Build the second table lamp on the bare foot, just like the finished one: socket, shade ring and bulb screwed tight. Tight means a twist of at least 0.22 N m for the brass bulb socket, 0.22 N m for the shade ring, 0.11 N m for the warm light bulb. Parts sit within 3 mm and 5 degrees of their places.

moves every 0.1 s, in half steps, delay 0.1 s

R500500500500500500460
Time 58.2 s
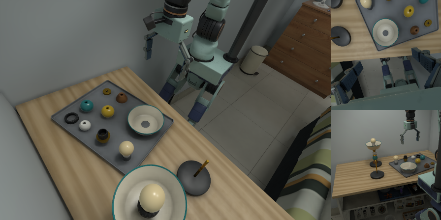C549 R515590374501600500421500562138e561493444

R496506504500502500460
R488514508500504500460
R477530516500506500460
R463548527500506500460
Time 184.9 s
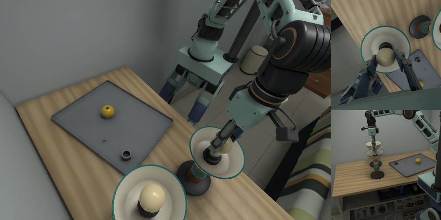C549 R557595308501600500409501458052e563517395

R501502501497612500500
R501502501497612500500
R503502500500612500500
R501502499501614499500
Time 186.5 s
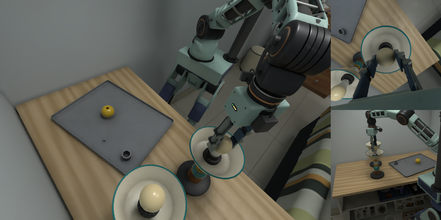C549 R557596308501600500599499513053e581521392

hold
hold
hold
hold
R499500499500450500500
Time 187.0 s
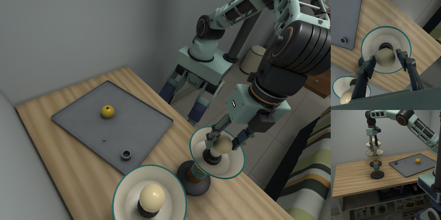C549 R557596308500600500600500503064e582521392

R499500499501402501500
R497498500501388501500
R501500501500388500500
R500500500500386500500
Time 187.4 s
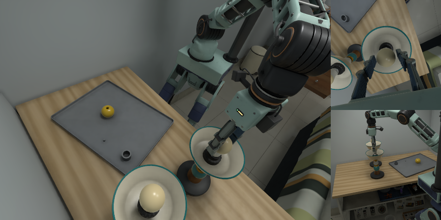C549 R557596308500600500581500558064e579520393

R500500500501386501500
R501500499501386501500
R501500499501386501500
R499500499501388501500
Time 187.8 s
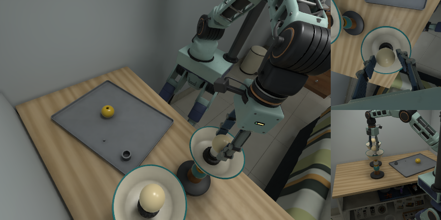C549 R557596308500600500507500600064e574518394

R500500500501386501500e484498501
R500500500503386500500
R501500501503386500500
R499500501500388500500
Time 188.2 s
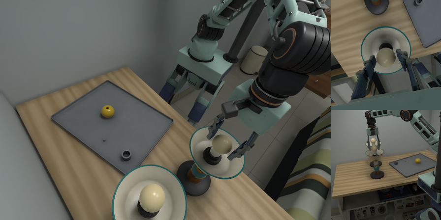C549 R557596308500600500429500570064e570518394

R500500500500386500500
R500500500501386501500
R500500500501388501500
R500500500501386501500
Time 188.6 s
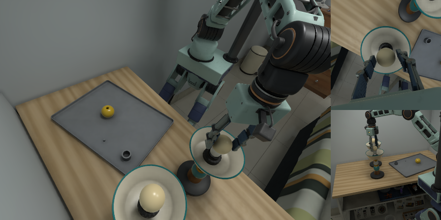C549 R557596308500600500400500491064e565518395

R500500500501386501500
R501502499501386501500
R500500500501386501500
R500500500501386501500e486500500
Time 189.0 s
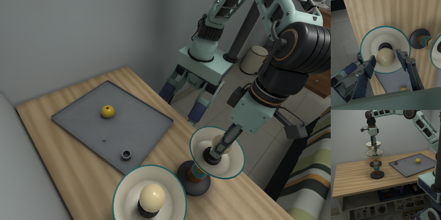C549 R557596308500600500443500418064e561518396

R500500500501386501500
R500500500501386501500
R500500500501394499484
R500500500501434499500
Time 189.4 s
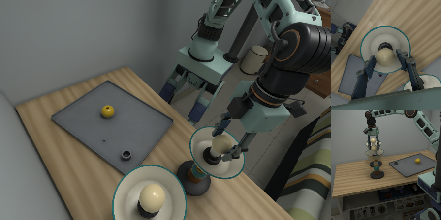C549 R557596308499600500527500404064e557518396

hold
hold
hold
hold
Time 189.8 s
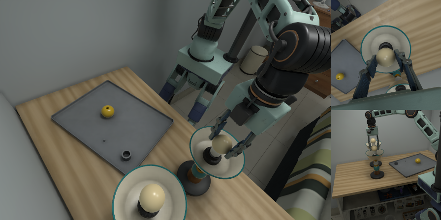C549 R557596308500600500553500415053e555518395

R501500499500548500494
R501500499499596499500
R501500499497612500500
R501500499497614500500
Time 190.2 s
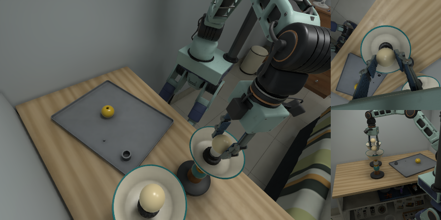C549 R557596308500600500509500400052e557518395

R501500499497614500500
R501500499497614500500
R500500500497614500500
R500500500497614500500
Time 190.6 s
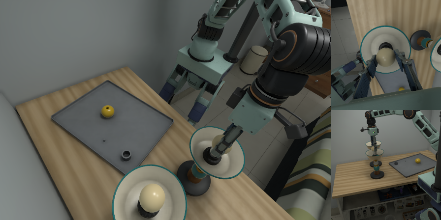C549 R557596308500600501430501429052e561518395

R500500500497614500500
R501500499499614501500
R501498499499616501500e530500496
R500498500499614501500
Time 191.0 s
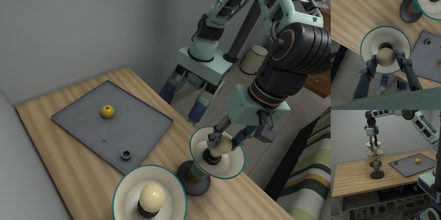C549 R557596308500600500400500509052e565518395

R500498500497614500500
R500498500499614499500
R500498500499612499500
R500498500499614499500
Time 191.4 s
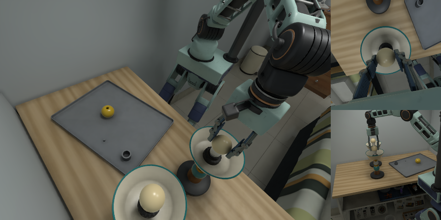C549 R557596308500600500442500581052e571518394

R500498500497614500500
R500498500497614500500
R500498500497616500500
R500498500496616498500
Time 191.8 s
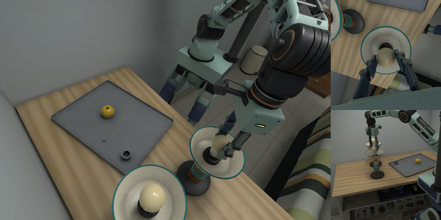C549 R557597308500600501525499597052e575519393

R500498500497614500500
R500498500497614500500e528506498
R500498500499612501500
R500498500499604501512
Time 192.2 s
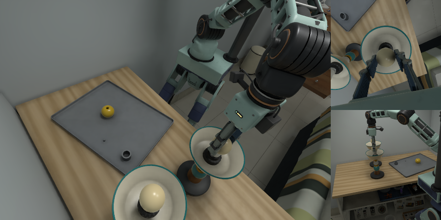C549 R557597308501600500591499543052e579521392

R500496500499566501500
hold
R499502501501502501500
hold
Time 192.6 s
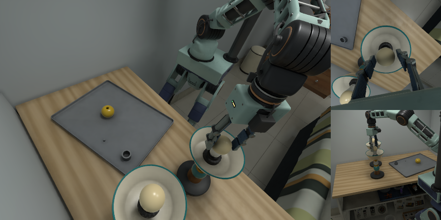C549 R557596308500600500600500504065e582521392

hold
hold
R500500500500452500500
R500500500501404501500
R500500500501388501500
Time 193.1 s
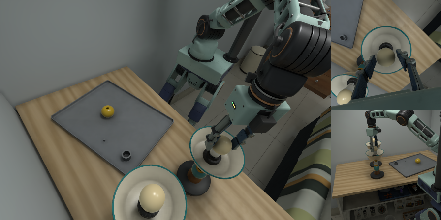C549 R557596308500600500598500519065e581521392

R501500499500386500500
R500502500500384500500
R500500500501386501500
R500500500501388501500
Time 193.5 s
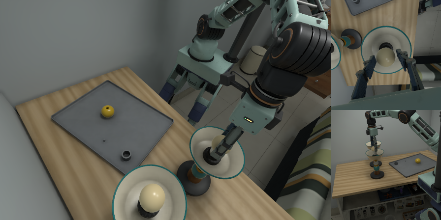C549 R557597308500600500549500587065e577519393

R500500500501386501500
R500500500503388500500
R500500500503388500500
R500502500500386500500
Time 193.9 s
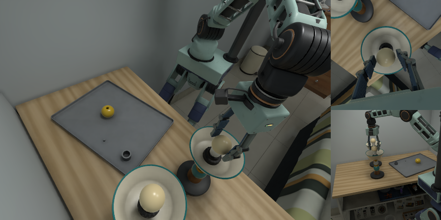C549 R557596308499600500475500597065e572518394

R501500501500386500500
R500498500501388501500
R499502499501386501500e487502498
R500502500501386501500
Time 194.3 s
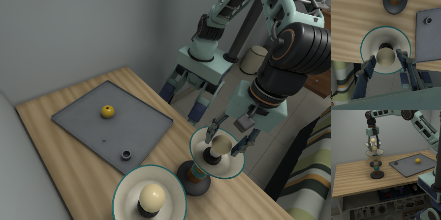C549 R557596308500600500406500533065e567517395

R501500501501388501500
R500500500501388501500
R499502499501386501500
R500500500501386501500
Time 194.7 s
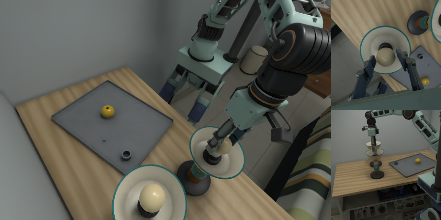C549 R557597308500600500414500450065e564517395

R500500500501386501500
R500500500501386501500
R500502500503388500500
R500500500503386500500
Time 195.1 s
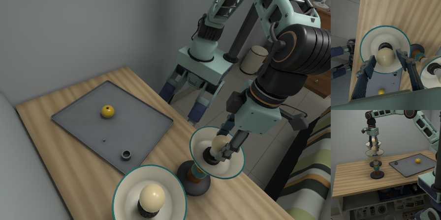C549 R557597308500600500484500401065e559518396

R500500500500396500484
R500500500500436500500
R500500500500478500500
hold
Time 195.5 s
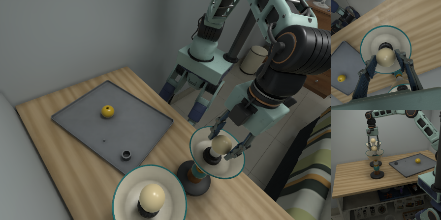C549 R557597308500600500552500415053e555519396

hold
R501500499500500500494
hold
hold
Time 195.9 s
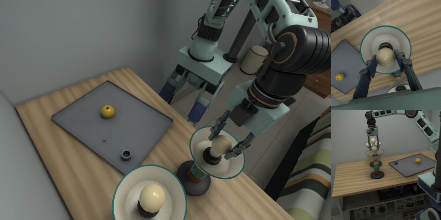C549 R557597308500600500553500415052e555519396

R500500500500550500500
R500500500499600499500
R500500500499616499500
R501500499499616499500
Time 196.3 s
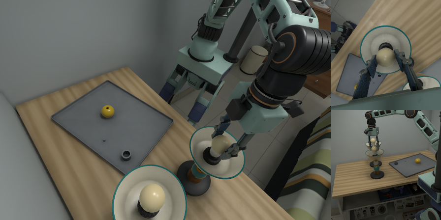C549 R557597308500600500508500400052e557518395

R500500500497614500500
R500500500497616500500
R500500500497616500500
R500500500499616501500
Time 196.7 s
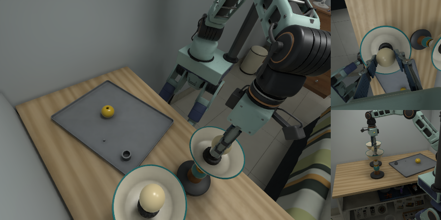C549 R557597308501600500427500431052e561518395

R500500500499616501500e530498496
R500500500499616501500
R500500500499616501500
R500500500499616499500
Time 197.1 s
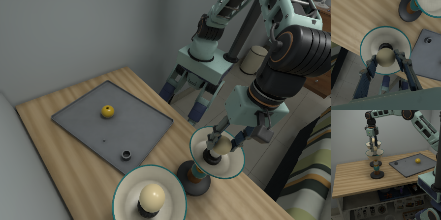C549 R557597308500600500401500512052e566518395

R500500500499618499500
R500498500499616499500
R500498500499616499500
R500498500497618500500
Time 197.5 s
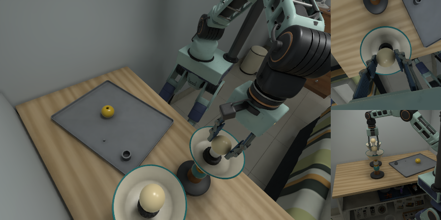C549 R557597308500600501447499585052e571518394

R500498500497618500500
R500498500497616500500
R500498500496616498500
R500498500497614500500
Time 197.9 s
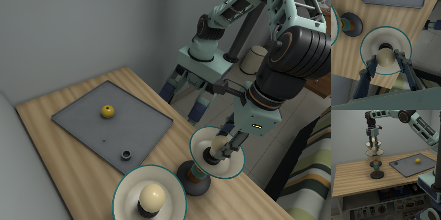C549 R557597308500600501533499594052e575519393

R500498500496606501500e527504499
R500498500497594503500
R500498500499582501500
R500498500499566501500
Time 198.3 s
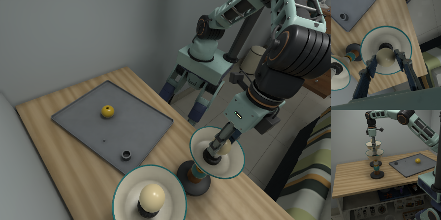C549 R557597308501600500586499551053e579521392

R500498500500542500504
R500498500500516500500
hold
R500500503500502500504
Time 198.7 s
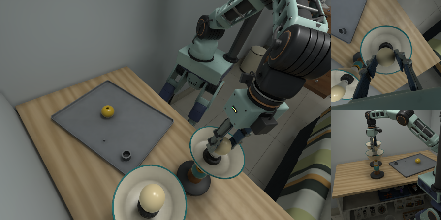C549 R557597308500600500597500523053e581521392

hold
hold
R500500500500502500521
hold
hold
